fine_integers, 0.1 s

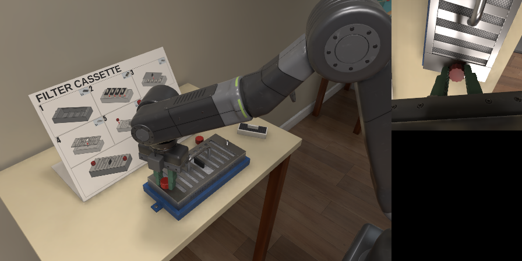R 581 206 920, 0 0 -100, -96 -28 -1, 26. Base. Camera 155 560 1496, 54 -59 -60, -74 -67 0
58077,20623,91974,-25120,18770,-23,2557,0,0,0

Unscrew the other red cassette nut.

58102,20632,91960,-29107,11918,37,1447,-21,21,1
